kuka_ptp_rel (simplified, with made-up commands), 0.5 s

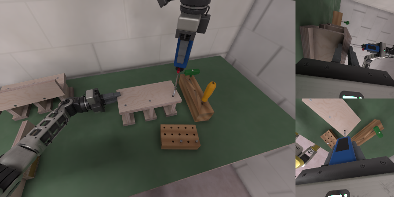R joints 105 27 -92 85 -77 96 -11, 483 -107 317, 0 0 -100, 93 -36 0, 42. L joints 18 30 -23 71 -49 64 -13, 488 136 107, 31 -95 0, 0 0 100, 18. Torso joints 467. Base. Head 0 50. Camera 117 0 536, 64 1 -77, 1 -100 0

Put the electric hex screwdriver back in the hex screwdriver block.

R: PTP_REL {A1 -1.57, A2 0.10, A3 -0.71, A4 0.81, A5 -1.23, A6 -1.66, A7 0.42}
R: GRIP(31.6)
L: GRIP(0.4)
